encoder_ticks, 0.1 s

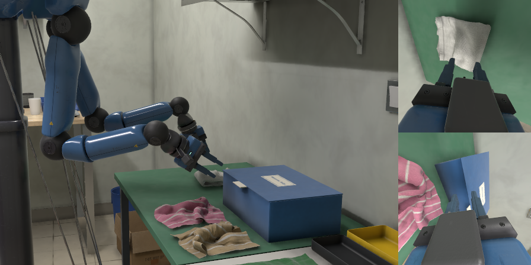R joints 29 -16 121 31 -57 -125, 487 -330 947, 83 4 -55, 55 -2 83, 32. L joints -23 14 93 -5 -84 -75, 571 35 889, 39 -6 -92, -91 12 -40, 46. Torso joints 718. Base. Camera -39 -1748 1334, 31 93 -18, 95 -32 0
2378,1867,3426,2405,1399,630,32,1792,2203,3107,1987,1093,1190,46,718,0,0,2048

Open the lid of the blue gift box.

2444,1865,3394,2493,1424,526,32,1778,2179,3131,1978,1097,1204,46,718,0,0,2048
